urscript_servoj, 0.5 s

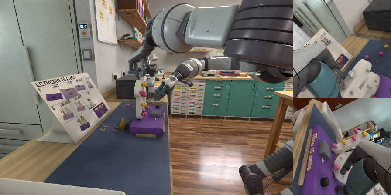R joints 116 62 -92 126 42 -32 12, 719 -118 119, 61 5 -79, 33 89 31, 16, tips 21 32 153, 23 83 155, 8 54 93. L joints 130 31 -85 95 74 -70 43, 819 -24 249, 1 0 -100, -91 42 -1, 0, tips 30 -55 100, 26 -60 154, 8 -55 93. Torso joints 388. Base. Camera 683 716 354, 12 -96 -27, -99 -13 0
servoj([2.0164, 1.0902, -1.6041, 2.1923, 0.7363, -0.5576, 0.2165]) # right
rq_move(221) # right
set_thumb([0.021, 0.032, 0.153]) # right
set_index([0.023, 0.083, 0.155]) # right
set_middle([0.008, 0.054, 0.093]) # right
servoj([2.2652, 0.5346, -1.4896, 1.6533, 1.2884, -1.2225, 0.7449]) # left
rq_move(255) # left
set_thumb([0.030, -0.055, 0.100]) # left
set_index([0.026, -0.060, 0.154]) # left
set_middle([0.008, -0.055, 0.093]) # left
set_torso([0.388])
set_base([0.000, 0.000, 0.0000])

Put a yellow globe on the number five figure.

servoj([2.1293, 1.1627, -1.6107, 1.9728, 1.6388, -0.7870, -0.0858]) # right
servoj([2.2703, 0.5330, -1.4874, 1.6513, 1.2908, -1.2262, 0.7434]) # left
set_index([0.026, -0.059, 0.153]) # left
set_torso([0.385])
